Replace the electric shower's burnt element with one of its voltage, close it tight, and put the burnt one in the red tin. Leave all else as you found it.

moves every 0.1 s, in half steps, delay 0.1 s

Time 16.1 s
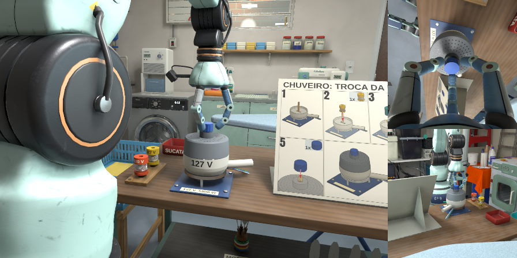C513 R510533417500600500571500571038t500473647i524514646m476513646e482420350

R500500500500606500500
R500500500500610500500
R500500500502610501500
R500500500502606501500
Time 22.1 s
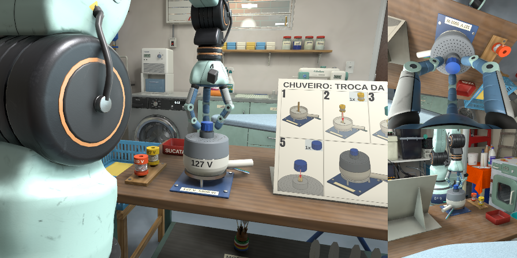C513 R510532417500600500424500564039t500472647i524514647m476514647e482420350

R500500500500608500500
R500500500502610501500
R500500500502608501500
R500500500500606500500
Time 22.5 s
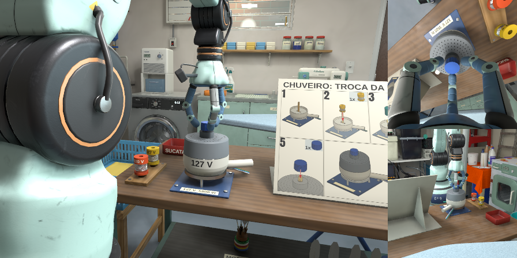C513 R510532417500600500496500600039t500472647i523514647m476514647e482420350

R500500500500608500500
R500500500500608500500
R500500500500608500500
R500500500500608500500
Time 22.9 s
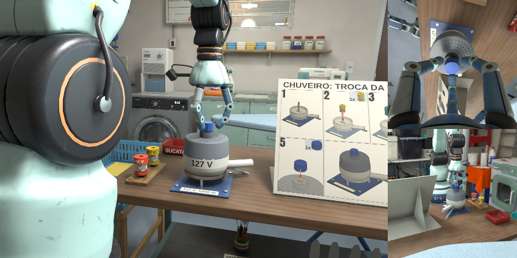C513 R510532417500600500571500571039t500472647i523514647m476514647e482420350

R500500500500608500500
R500500500502610501500
R500500500502608501500
R500500500500608500500
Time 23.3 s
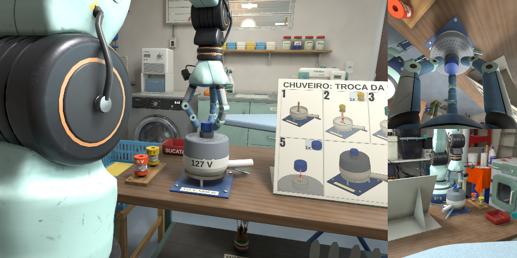C513 R510532417500600500600500497039t500472647i523514647m476514647e482420350

R500500500500610500500
R498500499500610500500
R498500499500606500500
R500500500500608500500
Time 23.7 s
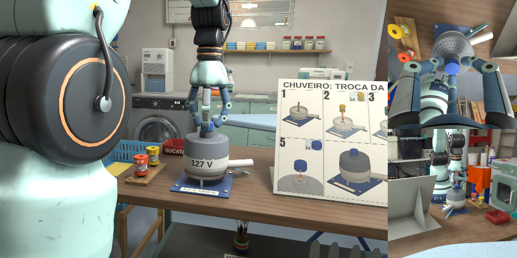C513 R510532417500600500566500425039t500472647i523514647m476514647e482420350

R500500500500608500500
R500500500500602500500
R500500500500564500500
R500500500500522500500
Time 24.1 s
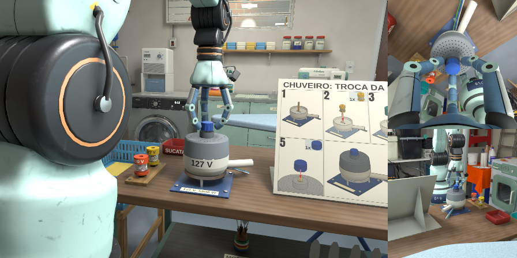C513 R510532417500600500504500400039t500472647i523514647m476514647e482420350

hold
hold
R500500500500496500500t500505500i496497500m505497500
R500500500500492500500
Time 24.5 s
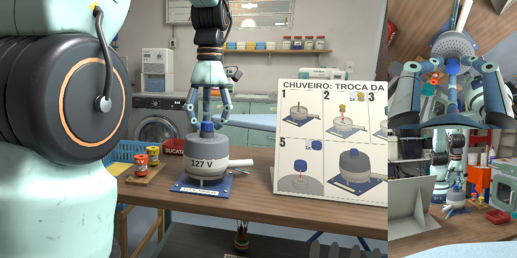C513 R510532417500600500503500400038t500473647i523514647m477514647e482420350

R500500500500486500500t500505500i495497500m505497500
R500500500500476500500t500505500i495497500m505497500
R500500500500442500500t500505500i495497500m505497500
R500500500500408500500t500505500i499499499m501499499
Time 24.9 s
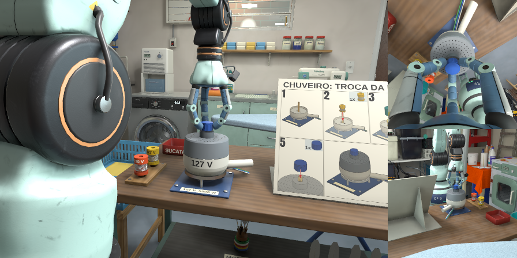C513 R510532417500600500528500404026t500479647i518511647m481510648e482420350

R500500500500394500500t500504498i494496497m507497497
R500500500500394500500t500511494i485490491m517492491
R500500500500390500500t500517490i477485486m525487485
R502498501500390500500t500519490i476485485m526487484
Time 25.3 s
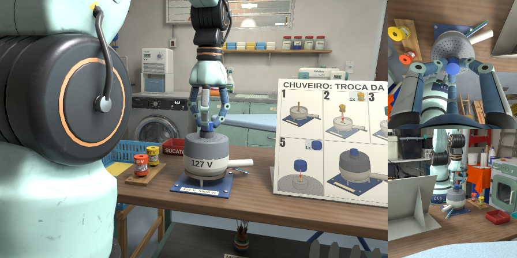C513 R509532417500600500588500453023t500481646i517511646m482509647e482420350

R502498501500388500500t500518491i477485485
R500498500500390500500i478485486
R500498500500390500500
R502498501500392500500
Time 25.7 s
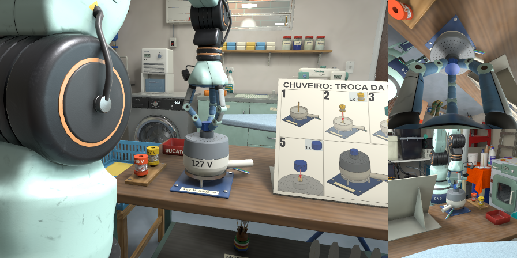C513 R509532417500600500594500535023t500481646i516510646m482509646e482420350

R502498501500392500500
R502498501500390500500
R502498501500390500500
R502498501500390500500
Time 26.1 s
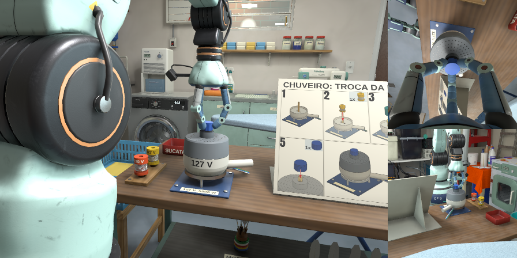C513 R510532416500600500539500592023t500481646i516510646m483509646e482420350

R502498501500388500500
R502498501500392500500
R501498503500392500500
R501498503500392500500
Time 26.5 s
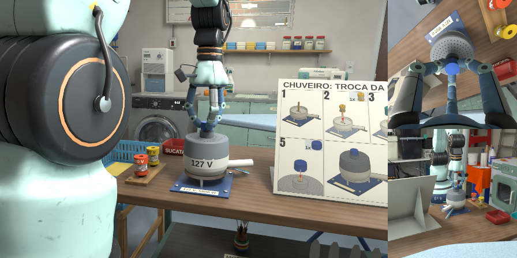C513 R510532416500600500458500591023t500481646i517510646m483509646e482420350

R500498500501390498500m525489485
R500498500501392498500
R501498503500388500500
R501498503500390500500
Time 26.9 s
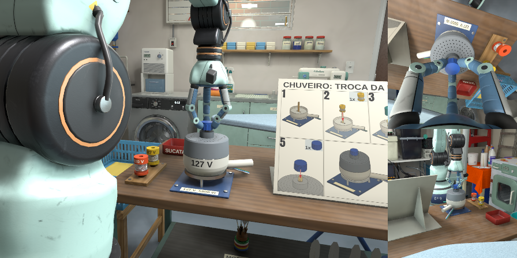C513 R510532417500600500405500530023t500481646i517510646m483510646e482420350

R500498500500392500500
R500498500500392500500
R499498502501392498500
R500498500501400498500
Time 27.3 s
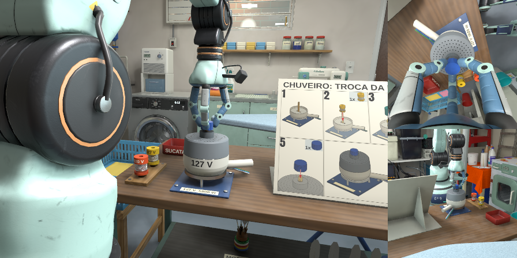C513 R510532417500600500414500450023t500481646i517510646m483510646e482420350

R500498500500438500500
R502498501500478500500
hold
R500498500
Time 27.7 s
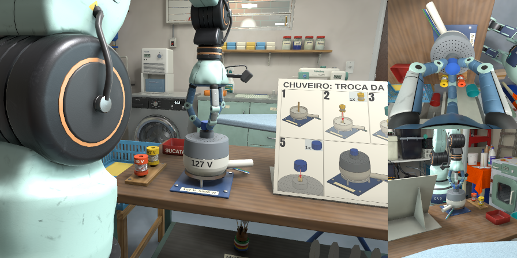C513 R510532417500600500431500428023t500481646i517510646m483510646e482420350

Rt500514494i482489490m519490490
R500498500500504500500t500505498i493496497m507497497
R500498500500508500500t500499500i501501500m499501500
R500498500500516500500t500497500i502502500m497502500
R500500500500530500500t500495500i504502500m496502500
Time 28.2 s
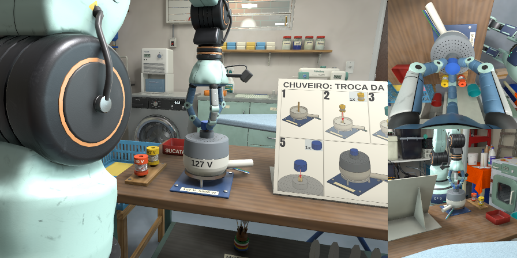C513 R510532417500600500428500431026t500479646i519511647m482511647e482420350

R500500500500562500500t500493500i505503500m494503500
R500500500500592500500t500495500
R500500500500602500500m497501500
R500500500500604500500
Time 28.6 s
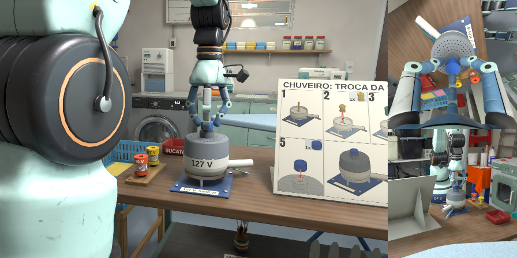C513 R510532417500600500403500477038t500473646i523513647m477514647e482420350

R500500500500606500500
R500500500500606500500
R500500500502606501500
R500500500502608501500
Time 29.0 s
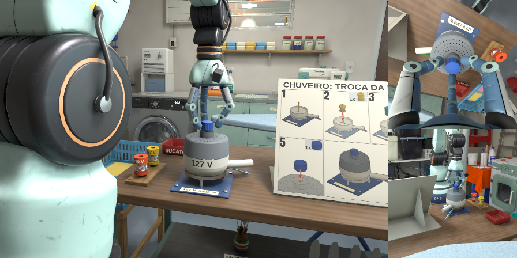C513 R510532417500600500416500554039t500473646i524514647m476514647e482420350

R500500500500606500500
R500500500500608500500
R500500500500606500500
R500500500500606500500
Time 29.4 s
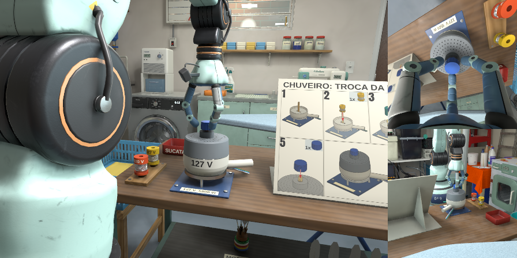C513 R510532417500600500481500598039t500473646i524514647m476514647e482420350

R500500500502608501500
R500500500502608501500
R500500500500604500500
R500500500500606500500
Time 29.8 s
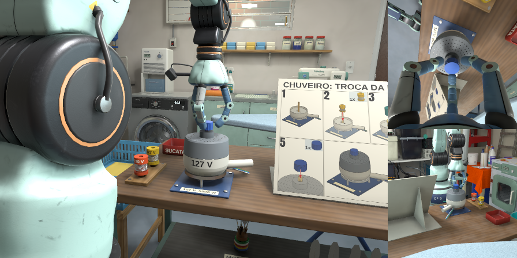C513 R510532417500600500558500582039t500473646i524514647m476514647e482420350

R500500500502608501500
R500500500502604501500
R500500500500608500500
R500500500500606500500
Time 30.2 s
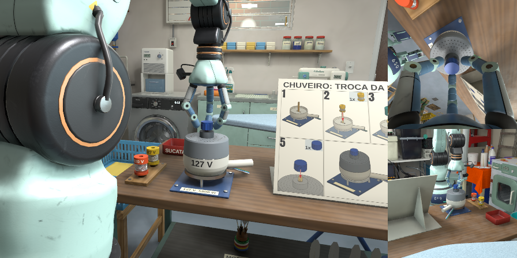C513 R510532417500600500599500514039t500473646i524514647m476514647e482420350

R500500500500604500500
R500500500500598500500
R500500500500562500500
R500500500500520500500
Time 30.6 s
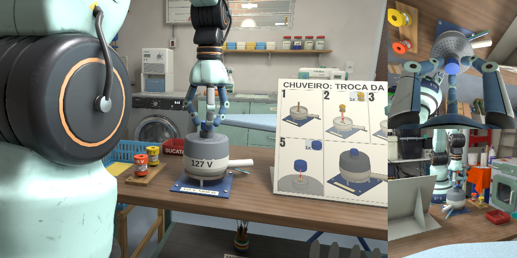C513 R510532417500600500583500444039t500473646i524514647m476514647e482420350

hold
hold
R500500500500496500500t500504501i495497500m505497500
R500500500500494500500
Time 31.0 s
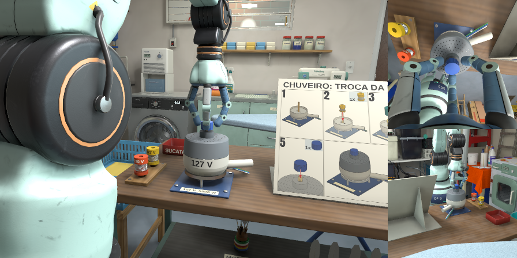C513 R510532417500600500581500441039t500473646i524514647m476514647e482420350

R498500499500488500500t500505500i495497500m505497500
R500500500500474500500t500506500i495497500m505497500
R500500500500442500500t500506500i495497500m505497500
R500500500500410500500t500501499i498499499m502499499
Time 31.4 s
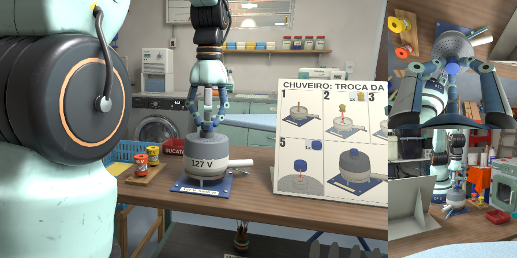C513 R510532417500600500590500456028t500478647i519511647m480510648e482420350

R500500500500396500500t500508496i490494494m512495494
R500500500500394500500t500515492i481488488m521490488
R500498500500394500500t500520490i476485484m526487484
R500498500500392500500
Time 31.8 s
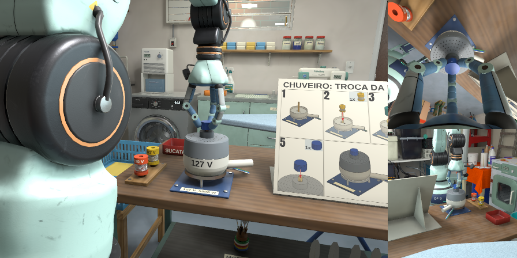C513 R509532417500600500595500531024t500480646i517510646m482509647e482420350

R500496500500392500500i477485486
R500496500500392500500i478485486m525488485
R500496500500390500500
R500496500500392500500
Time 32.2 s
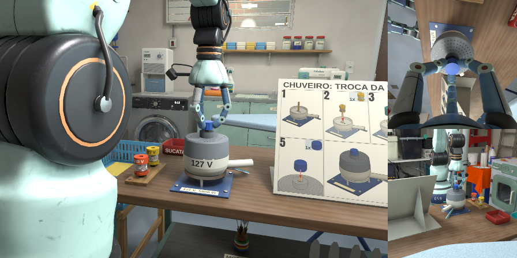C513 R509532416500600500542500591023t500480646i516510646m482509646e482420349

R502496501500394500500
R502496501498392499500
R500494500498392499500
R500494500500392500500
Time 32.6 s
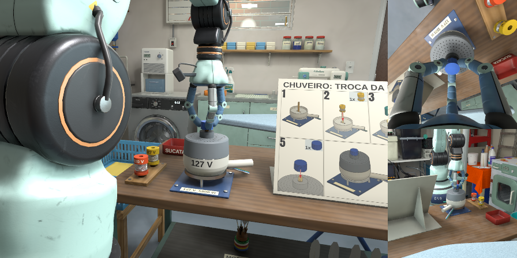C513 R509532416500600500464500593023t500480646i517510646m482509646e482420350

R500494500500392500500m525489485
R500494500500394500500
R500494500500392500500
R500498500500394500500
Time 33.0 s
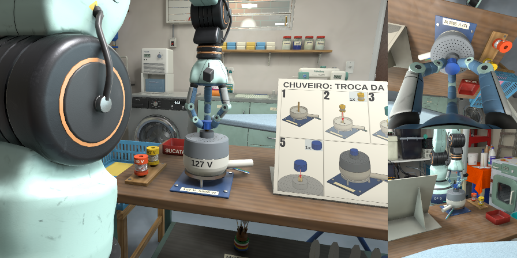C513 R510531417500600500407500537023t500480646i517510646m483509646e482420349

R500500500500392500500
R500500500500392500500
R500500500500394500500
R500500500500400500500
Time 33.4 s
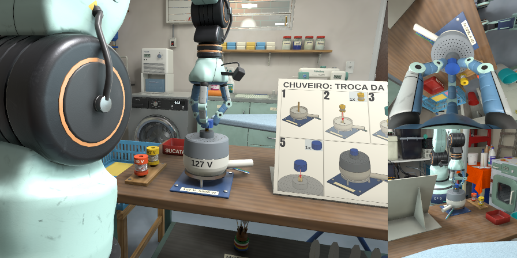C513 R510531417500600500409500458023t500480646i517510646m483509646e482420349

R500500500501438498500
hold
Rt500516492i481487488m522490488
Rt500513494i485489491m518493491
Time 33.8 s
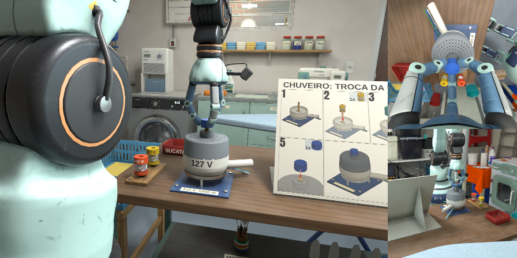C513 R510531417500600501431501427023t500480646i517510646m483509646e481420349

R500498500
R501484503i484489491
R502472508m518492491
R509476530500502500500
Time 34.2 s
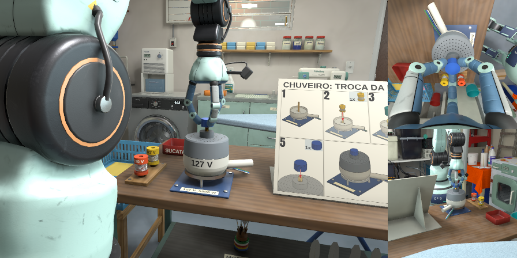C513 R510528417500600501431501428024t500480646i518509646m484511646e481419348

R516488554497504501500
R523508579497504501500i482491490m516490491
R526524590500504500500
R526532590503506499500t500514493i479490488m518488489
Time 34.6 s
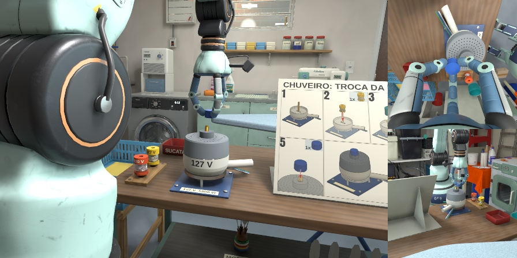C513 R513528430500600499429499429023t500480646i518509646m484511646e486426361

R526538590503506499500t500516492i477489487m520488488
R525544587t500518491i476487486m523487486
R525546587501504498500
R526550585501506498500
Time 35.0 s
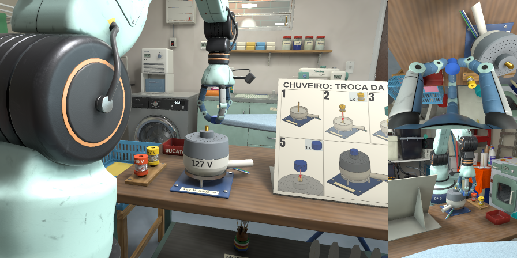C513 R519536450500600499427499432023t500481646i517509646m483510646e492439378

R525554584503506499500m523486486
R526558582502506501500
R525560580
R521566573503504499500
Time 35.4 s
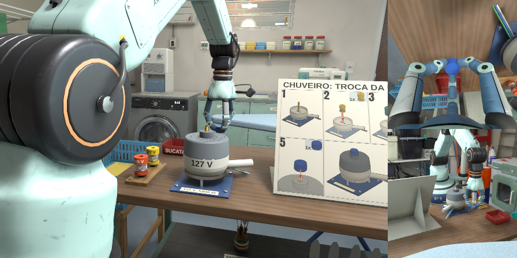C513 R525548468499600499424499435023t500481646i517509646m483510646e497458394

R517570564503506499500i476488486
R512564541
R507554520
R503536506t500515493i479489488m520488488
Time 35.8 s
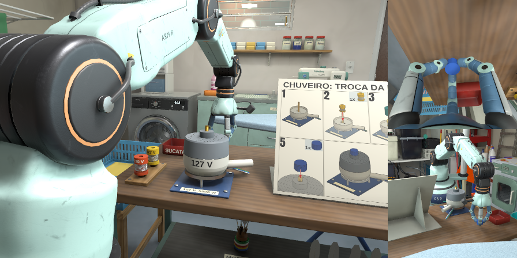C513 R528562480499600499422499437023t500481646i517510646m483510646e499475402

R502524501t500512494i483492491m516490491
hold
R501504498
Ri483491491
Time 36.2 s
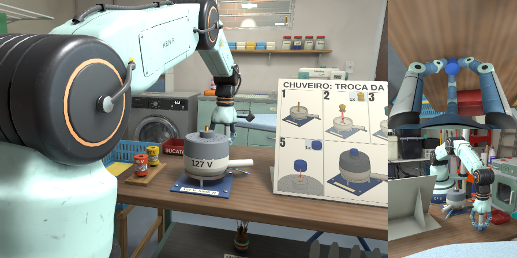C513 R528567480500600500422500437023t500480646i517510646m483509646e499477402

R500500500
Rt500509496i487493494m513493494
Rt500503499i495498498m505498498
R500498500t500499500i501501500m499500500
R500496500t500497500i503502500m497501500
